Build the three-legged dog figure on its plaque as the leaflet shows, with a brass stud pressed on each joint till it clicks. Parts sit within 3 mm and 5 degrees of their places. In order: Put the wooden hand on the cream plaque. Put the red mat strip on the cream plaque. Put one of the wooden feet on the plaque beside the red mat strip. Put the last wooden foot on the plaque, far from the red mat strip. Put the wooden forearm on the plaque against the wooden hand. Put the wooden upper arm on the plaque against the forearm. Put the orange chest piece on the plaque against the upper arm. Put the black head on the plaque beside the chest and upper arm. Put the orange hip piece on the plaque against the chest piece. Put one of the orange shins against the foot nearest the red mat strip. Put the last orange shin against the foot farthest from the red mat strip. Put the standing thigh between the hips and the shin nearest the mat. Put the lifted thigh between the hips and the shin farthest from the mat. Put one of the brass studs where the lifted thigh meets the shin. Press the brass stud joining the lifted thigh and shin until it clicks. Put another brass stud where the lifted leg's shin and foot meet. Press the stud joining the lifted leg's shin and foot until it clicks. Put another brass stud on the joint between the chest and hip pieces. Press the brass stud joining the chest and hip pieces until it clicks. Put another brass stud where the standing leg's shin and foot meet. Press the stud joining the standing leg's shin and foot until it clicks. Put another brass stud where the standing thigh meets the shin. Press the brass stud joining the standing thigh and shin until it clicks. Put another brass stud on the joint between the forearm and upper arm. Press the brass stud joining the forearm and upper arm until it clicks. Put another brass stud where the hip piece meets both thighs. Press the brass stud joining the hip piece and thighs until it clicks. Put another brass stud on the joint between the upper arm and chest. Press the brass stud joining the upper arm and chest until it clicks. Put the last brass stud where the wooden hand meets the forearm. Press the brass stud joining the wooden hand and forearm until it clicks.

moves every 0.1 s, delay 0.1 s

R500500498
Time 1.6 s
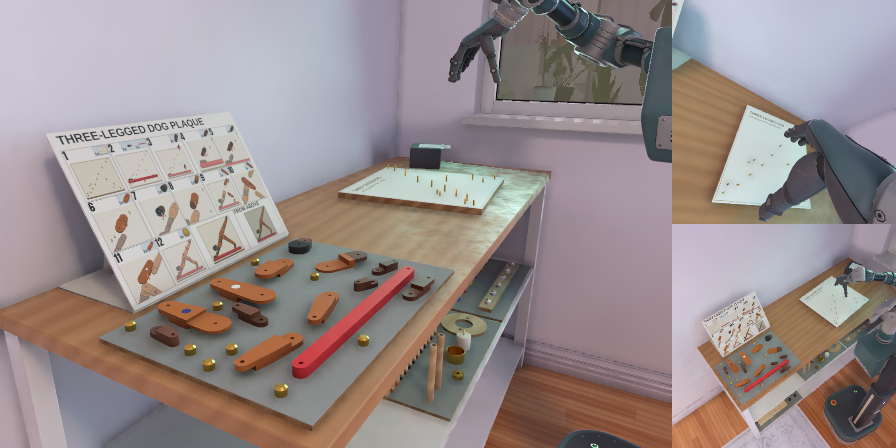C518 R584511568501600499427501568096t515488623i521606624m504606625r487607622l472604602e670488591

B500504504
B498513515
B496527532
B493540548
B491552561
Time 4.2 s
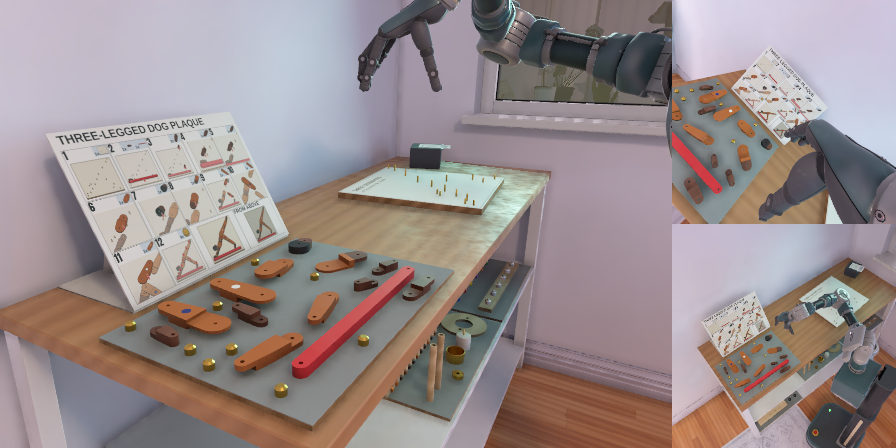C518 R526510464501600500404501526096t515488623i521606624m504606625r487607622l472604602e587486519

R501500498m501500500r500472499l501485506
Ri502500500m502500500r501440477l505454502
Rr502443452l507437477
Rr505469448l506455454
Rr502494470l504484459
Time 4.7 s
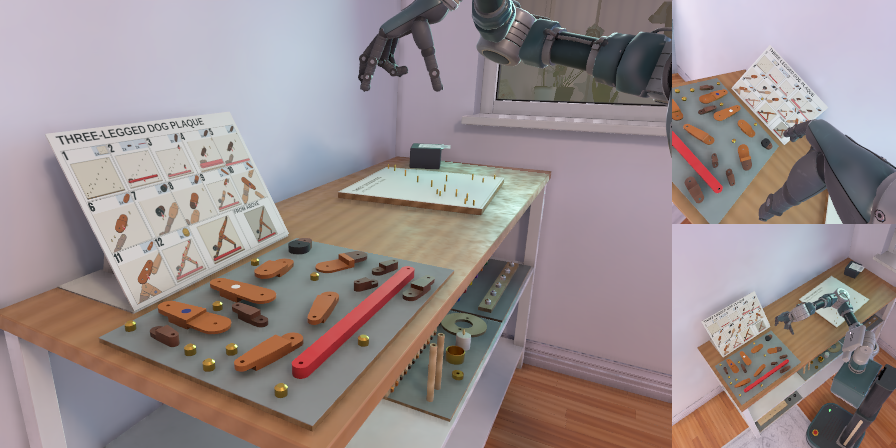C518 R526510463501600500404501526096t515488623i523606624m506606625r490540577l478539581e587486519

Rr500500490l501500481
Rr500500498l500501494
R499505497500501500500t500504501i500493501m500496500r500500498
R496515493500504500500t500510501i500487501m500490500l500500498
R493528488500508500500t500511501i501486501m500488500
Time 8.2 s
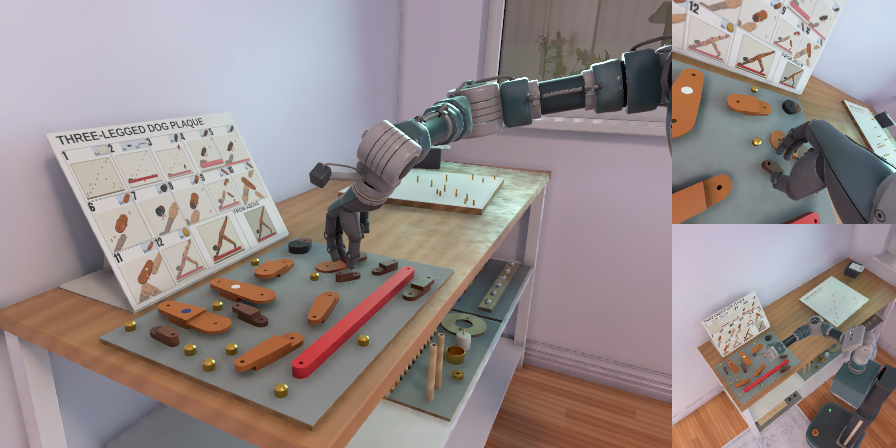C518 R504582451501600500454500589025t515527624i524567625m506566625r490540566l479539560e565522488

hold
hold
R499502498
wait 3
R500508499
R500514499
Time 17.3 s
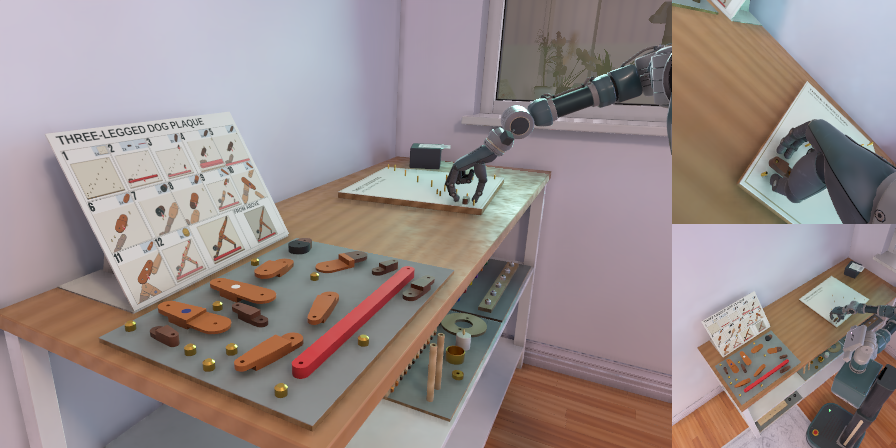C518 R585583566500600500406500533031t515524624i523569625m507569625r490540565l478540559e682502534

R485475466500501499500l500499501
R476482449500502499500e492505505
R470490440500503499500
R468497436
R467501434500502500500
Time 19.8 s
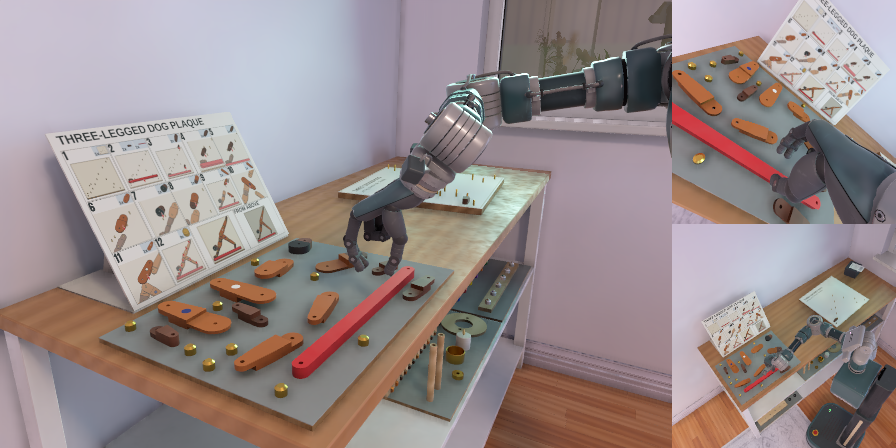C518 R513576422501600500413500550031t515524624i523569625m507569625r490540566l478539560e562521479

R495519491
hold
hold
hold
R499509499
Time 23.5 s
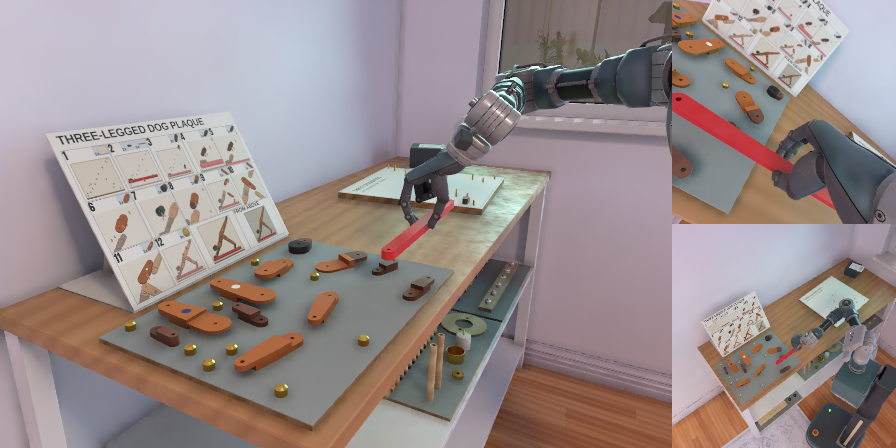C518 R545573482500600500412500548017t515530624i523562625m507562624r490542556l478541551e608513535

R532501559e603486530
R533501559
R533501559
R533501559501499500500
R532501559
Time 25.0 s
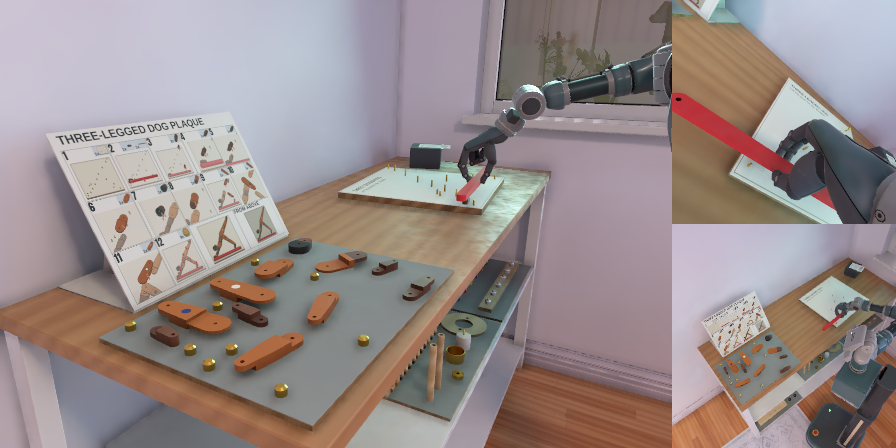C518 R595573574500600500411500545017t515530624i523562625m507562624r490542556l478541551e689500530

R529503552e492514506
R526505546500499500500e485514510
R519510533
R512515519
R505513506
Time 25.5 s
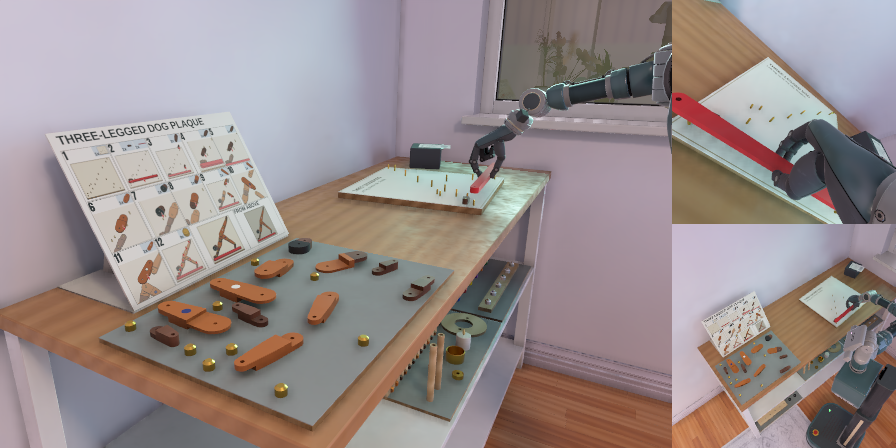C518 R607577597499600500410499544017t515530624i523562625m507562624r490542556l478541551e688503531

R501507498
R499502495
hold
hold
R499504495
R499506496
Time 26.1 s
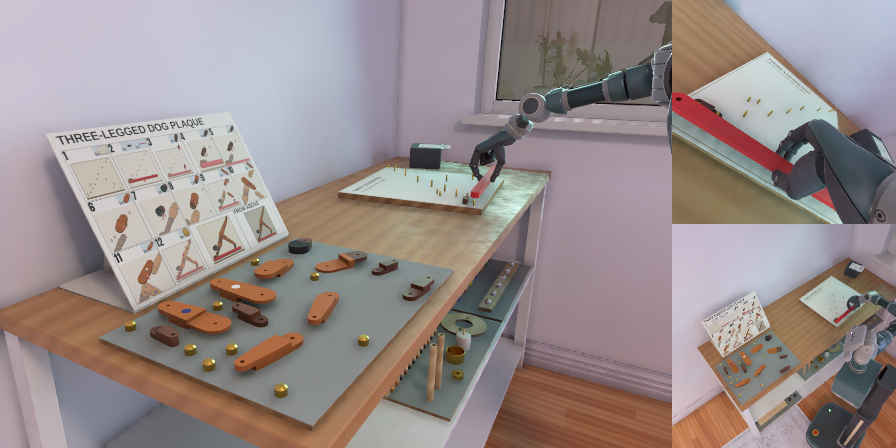C518 R607579598499600500410499544017t515530624i523562625m507562624r490542556l478541551e687503531

R500505496
hold
hold
hold
R499501494498500499500
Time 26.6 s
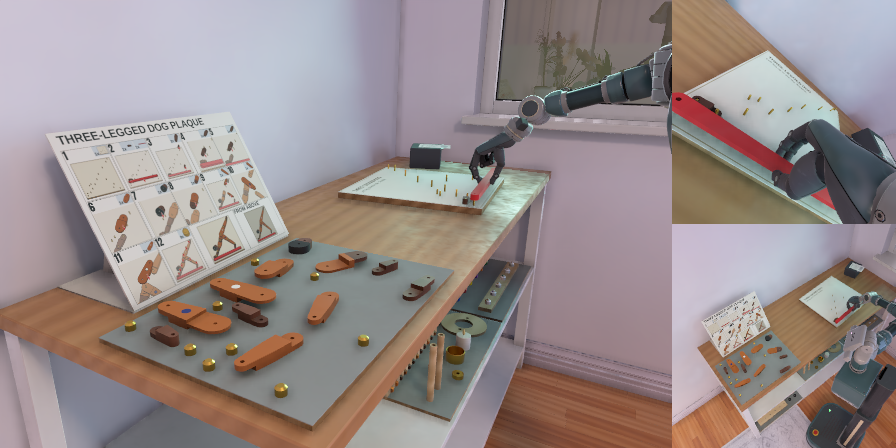C518 R607581598499600500410499544017t515530624i523562625m507562624r490542556l478541551e686503532

R499503494497501499500
R499504494
R499504494
R500504494499500499500
R500504494
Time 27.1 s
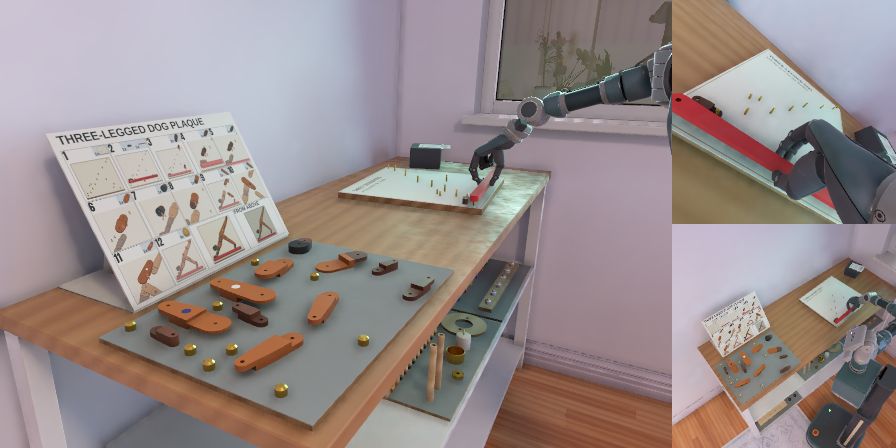C518 R607582598500600498410501544017t515530624i523562625m507562624r490542556l478541551e685504532

R499503494
hold
hold
R500500494
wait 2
R500502494
R500505494
R499507494
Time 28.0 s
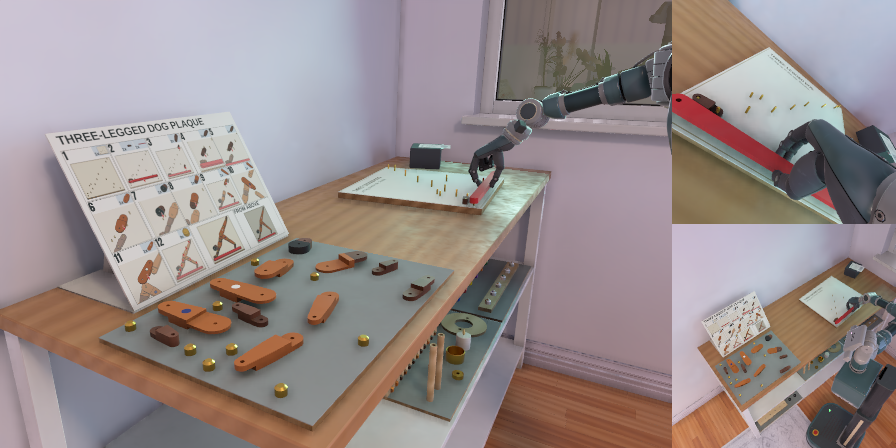C518 R607583598500600498410501544017t515530624i523562625m507562624r490542556l478541551e685504532

R499506494
R500504494
hold
hold
Rt502516495i499493498m499493498
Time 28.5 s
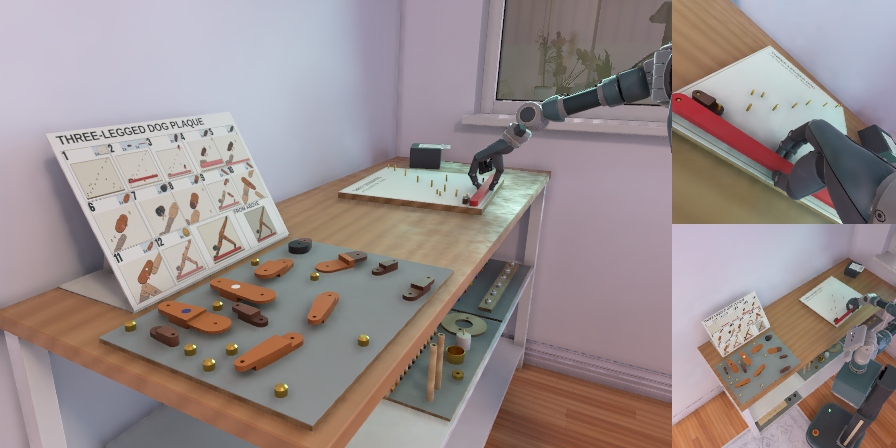C518 R607585598500600498410501544018t515530624i523562625m506562625r490542556l478541551e684504533

Rt501506498i500498499m500498499
Rt500499500i500501500m500501500
Rt500499500i500501500
Rt500498500i500502500m500502500
Rt500498500i500502500m500502500
Rt500497500i500503500m500503500
Rt500498500i500503500m500503500r500499502l500499501
Rm500503500r500499504l500499503
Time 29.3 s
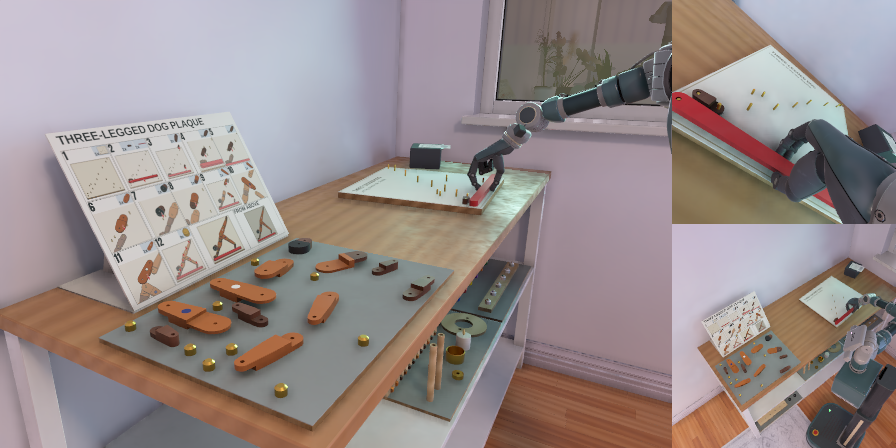C518 R607586598500600498410501544025t515526624i523566625m507566625r490542556l478541551e684504533

R499499494i500502500l501498506
R499496494r500499506
R500487494t500499501l500500503
R499477493r500499505l500500503
R492468486500497500500r500500502l500500502
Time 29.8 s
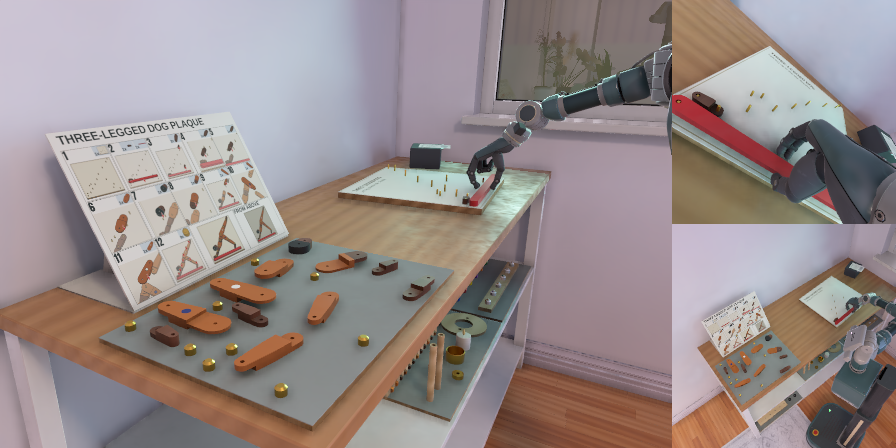C518 R607582598500600498410501544029t515525624i523568625m507568625r490540563l478539557e686503532

R482465478500494500500r500500502
R471474469500492499500l500500501
R464488463500492499500
R466498465500493499500
R474501472500495500500
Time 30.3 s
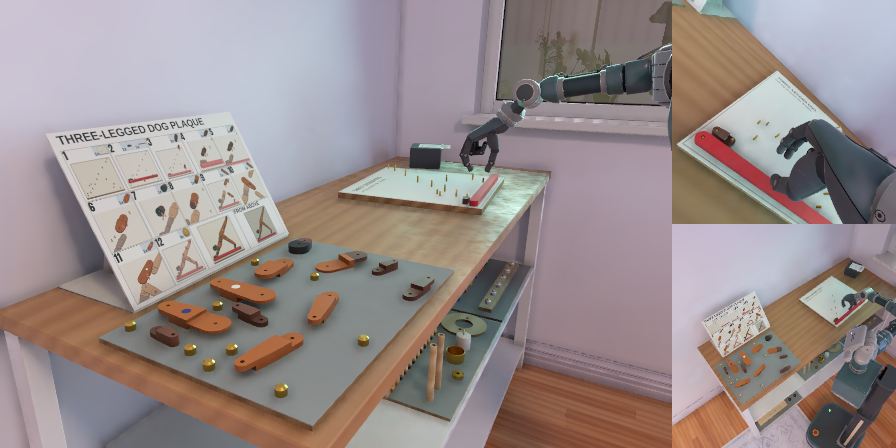C518 R595570586500600499406501534029t515524625i523568625m507568625r490540566l478539559e684502533

R486500483
R495500491
hold
hold
hold
hold
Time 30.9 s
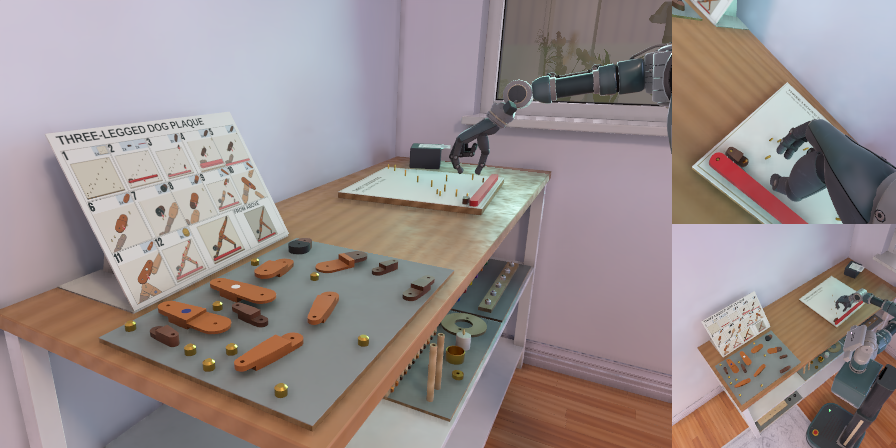C518 R590570582500600499405500531029t515524625i523568625m507568625r490540566l478539559e683502533

R500500496
hold
R500500496
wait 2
B500500502
B500500508
B501501518
B502501529
B502502539
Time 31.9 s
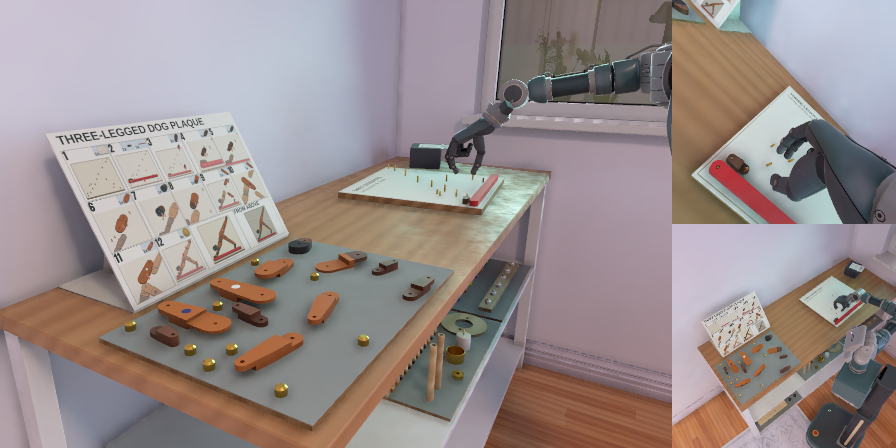C518 R583570579500600499404500527029t515524625i523568625m507568625r490540566l478539559e678502534

B502502548
B503503556
B503504563
B504504570
B504504576
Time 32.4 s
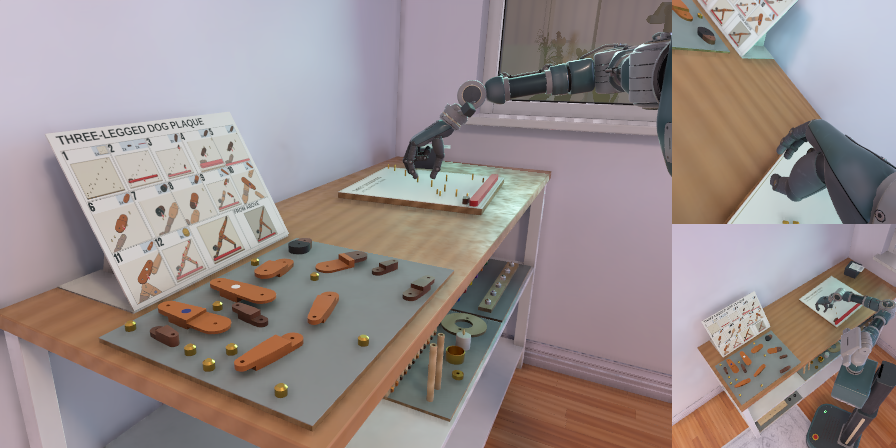C518 R550569561500600499400500507029t515524625i523568625m507568625r490540566l478539559e651502537

B504504580
B504505583
B504505586
R493506502 B504504587
R497502499 B504504587
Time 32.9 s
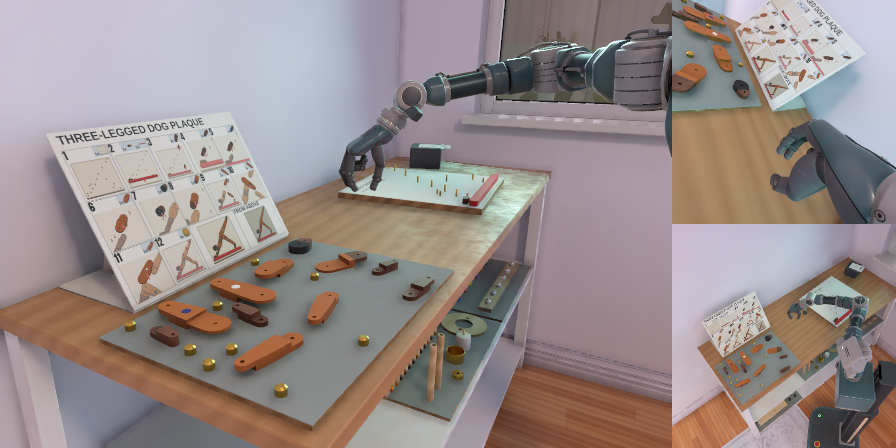C518 R508570525501600499403500478029t515524625i523568625m507568625r490540566l478539559e609503531

B504504585
R501500499 B505506584
B506507582
R487510499 B506505577
B504503569
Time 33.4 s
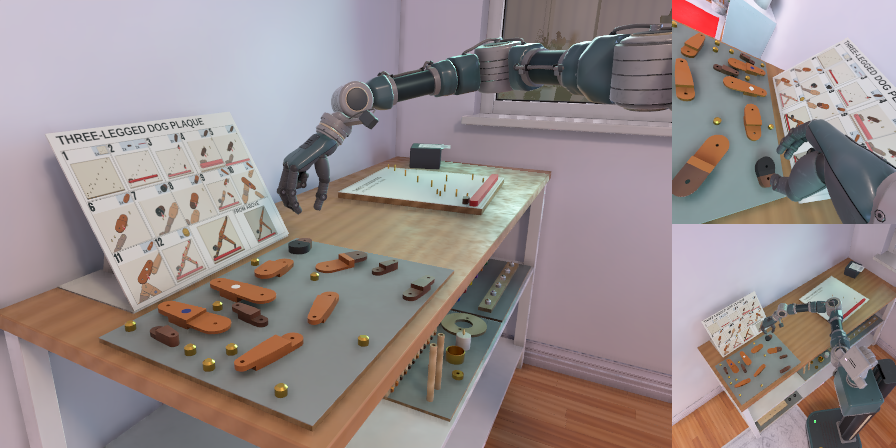C518 R480570477501600500413501450029t515524625i523568625m507568625r490540566l478539559e571503511

B502502560
B501502552
R501499500 B501502544
B501502536
B500502527
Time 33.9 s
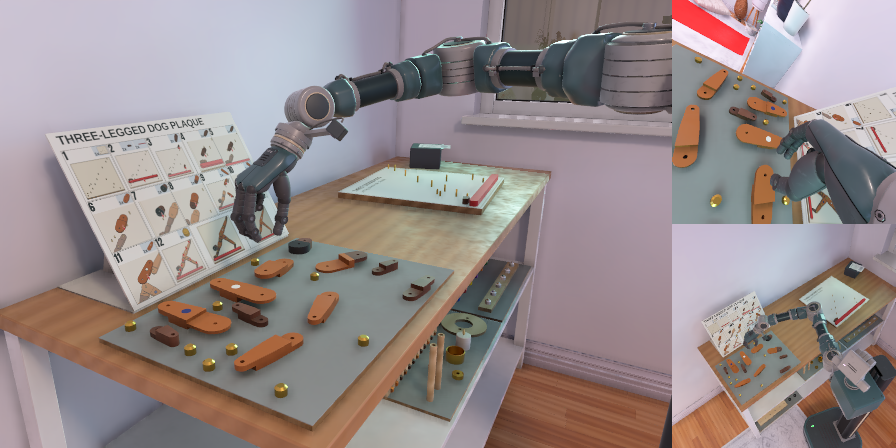C518 R470570447501600500423501436029t515524625i523568625m507568625r490540566l478539559e554503496

B500501517
hold
hold
hold
hold
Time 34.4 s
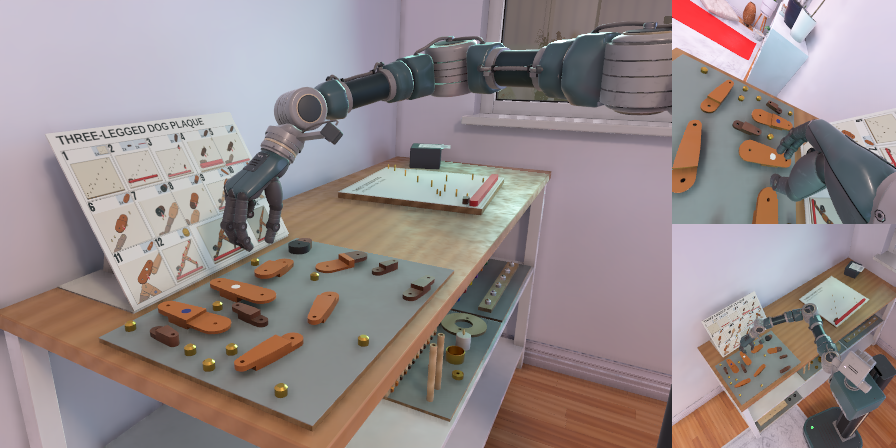C518 R469570442501600500425500434029t515524625i523568625m507568625r490540566l478539559e551503493

hold
R495501489t500502499i500501500m500501500
R488502480500499500500t501506499i500499500m500499500r500500499l501500499
R481503469500497500500t500501500r499500500l501500500
R475504462501496500500t500502500i500499500r500500499
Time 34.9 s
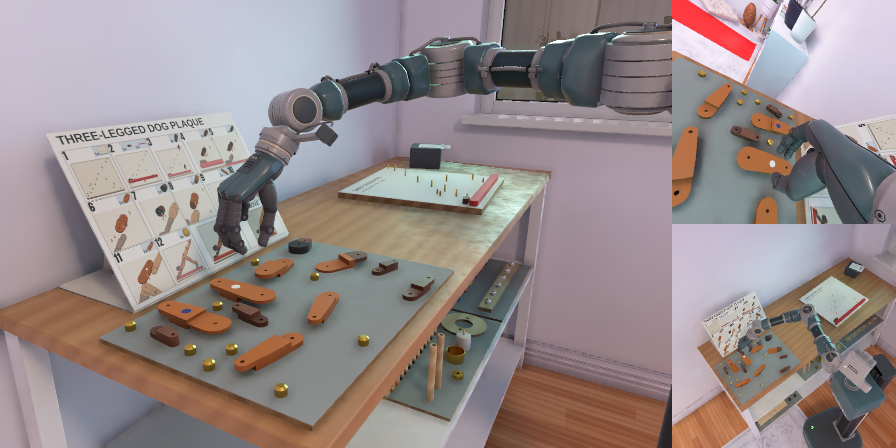C518 R465570435501600500426500432025t515528624i523568625m507568625r490540566l479539559e546504489

R471504455501496500500t500498500r500500501
R469505451500496500500
R469507450500495500500
R469509451500495500500
R472512457500496500500
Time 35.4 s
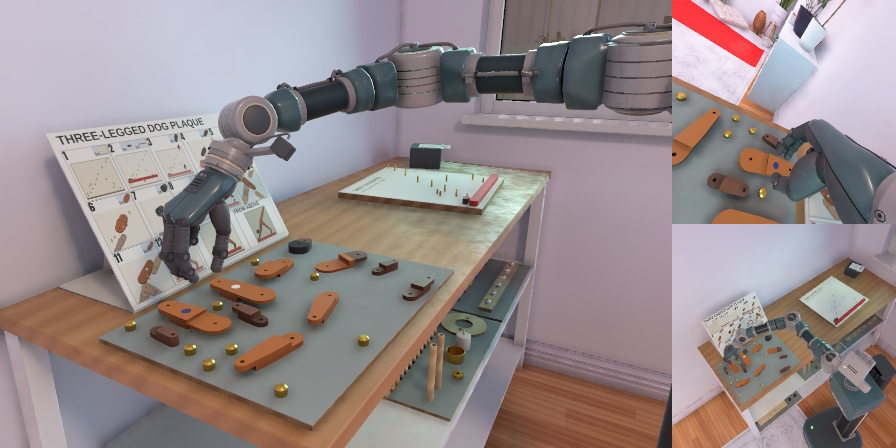C518 R450573411502600500432501426027t515526624i523568625m507567625r490540566l479539559e529509468

R477516465500497501500
R484519479501498501500
R491518489e500499502
R496512496
hold
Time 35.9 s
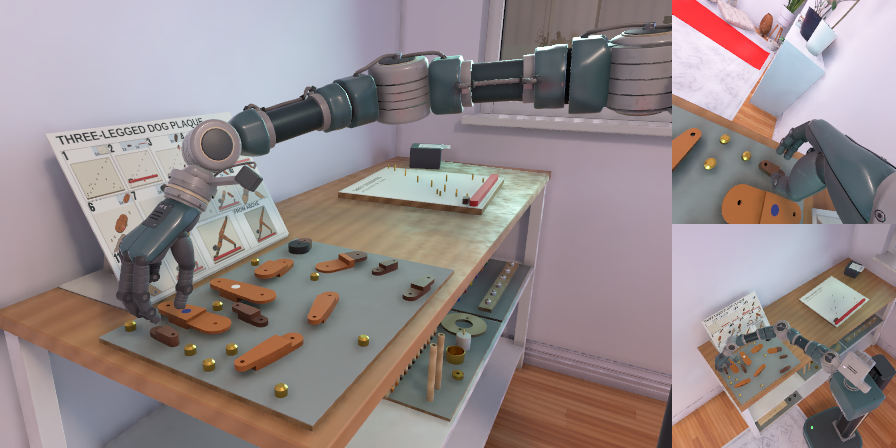C518 R444580401501600501435502424027t515526624i523568625m507567625r490540566l479539559e523512455

hold
hold
R496510500
R495518501
R495522501
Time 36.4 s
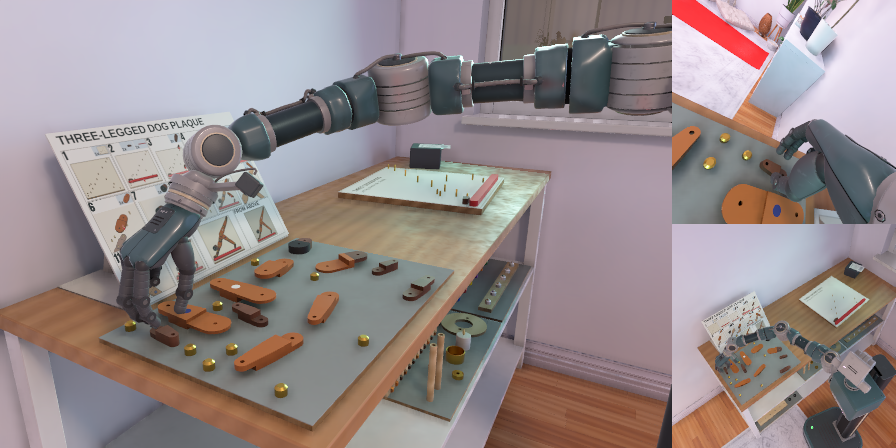C518 R443583402501600501435501424027t515526624i523568625m507567625r490540566l479539559e522514454

R496519500
R498513499
hold
R498502499
hold
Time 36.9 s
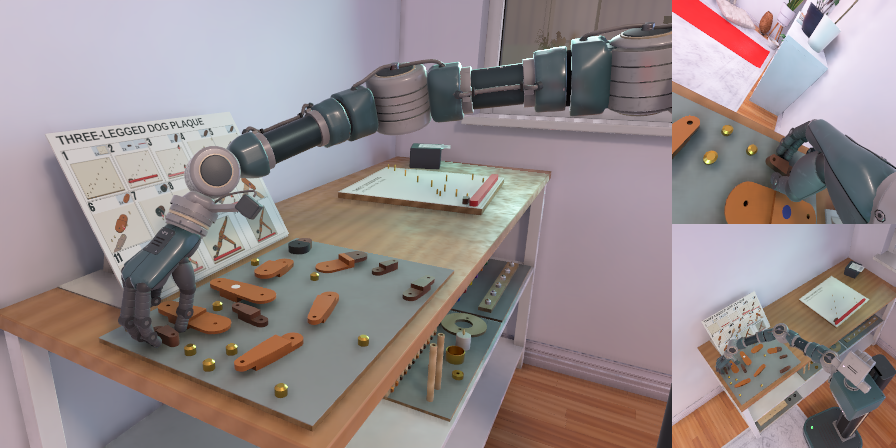C518 R443588402501600501435501424027t515526624i523568625m507567625r490540566l479539559e522516453

Rt500502500i500498500m500498500
Rt500504500i500496500m500496500
hold
Rt500503500i500496500m500496500
Rt500503500i500496500m500496500
Ri500496500m500496500
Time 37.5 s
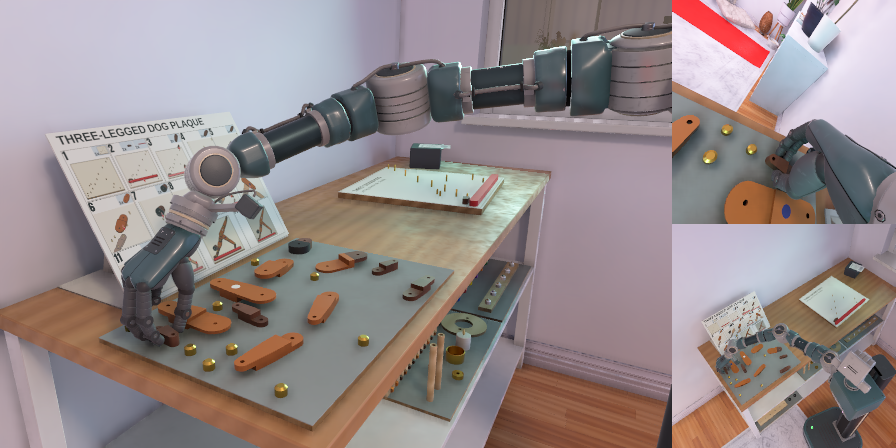C518 R443588402501600501435501424018t515530624i523563625m507563625r490540566l479539559e522516453

Rt500498500i500496500m500501500
Rt500499500i500499500m499500500
Rt501509498i500498499m500496499r500500499l500500499
Rt502518495i499494497m500492497r500500497l500500497
R498500499t502523492i498490496m500489495
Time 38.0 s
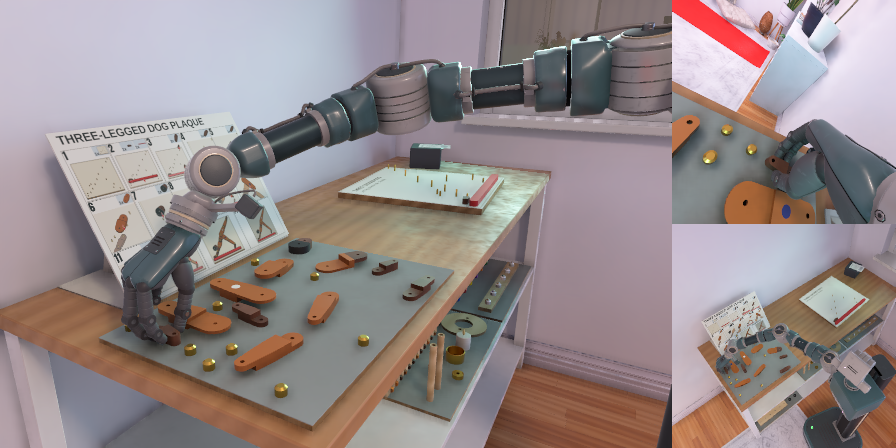C518 R443588402501600501435501424015t515531624i524560625m506561625r490540566l479539559e522516453

R498491499t501520493r500500497l501500497
R499480500500499500500m499489495r500500497
R504469504500498500500i499490497r500500497l501501498
R512464512500497500500t502520493r500500497l500501498
R525469522500497500500
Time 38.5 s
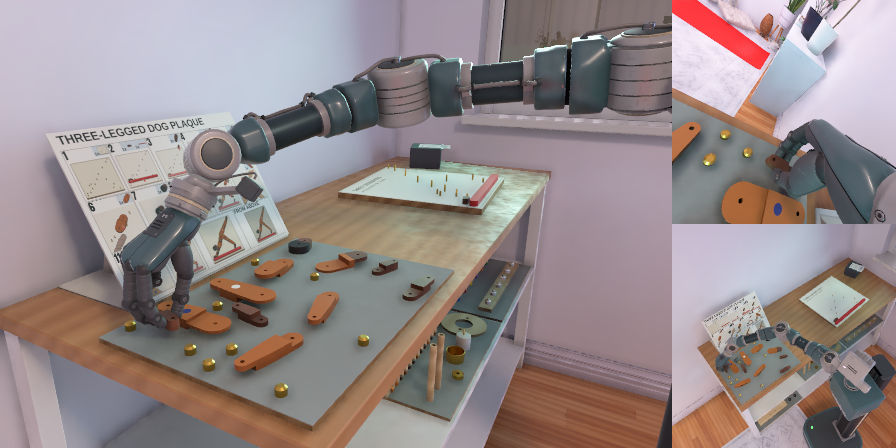C518 R444578403501600501436501423013t515533624i524559625m507560625r490540561l479540555e524511459

R536478531500496500500r500501497l500500498
R543488536500496499500
R545495537500496499500r500501498l500501498
R546500537500496499500e551487557
R545501537500496499500r499501498e555489553
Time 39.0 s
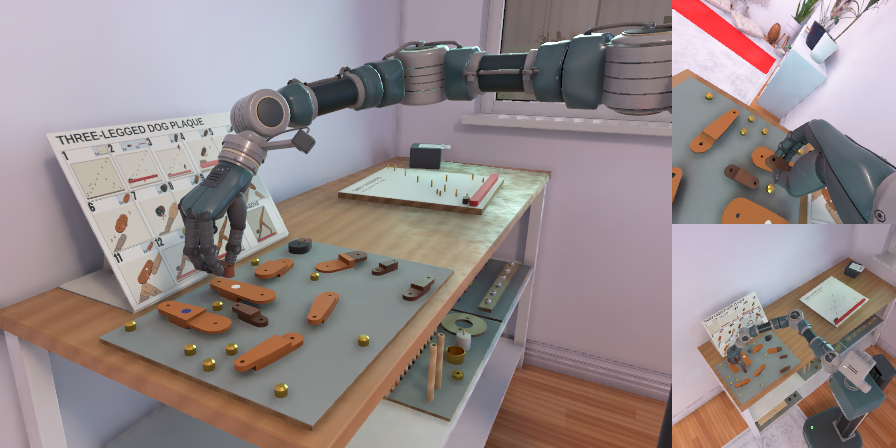C518 R464570420500600501441501419013t515532624i524559625m507560625r490541557l479541552e541505484

R543502535500496499500e556490547
R539502531500496499500e554493540
R532502525500497499500
R524502519501498499500
R513502510
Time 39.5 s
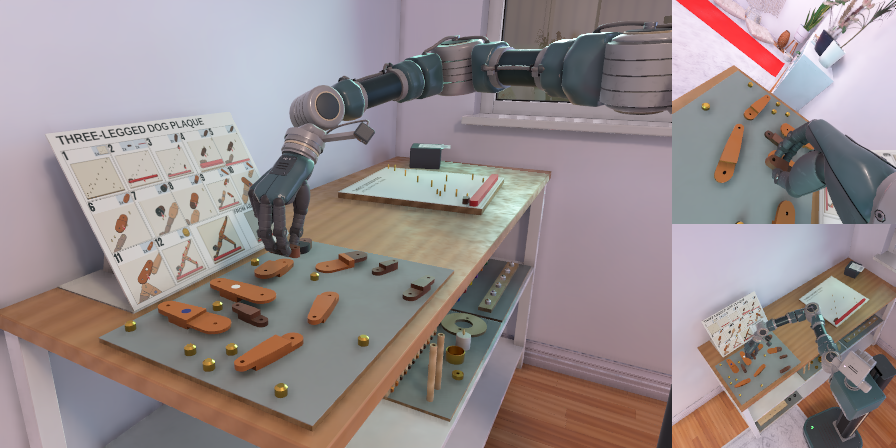C518 R484570436500600500446500416013t515532624i524559625m507560625r490542556l478541551e558502497

hold
hold
hold
hold
hold
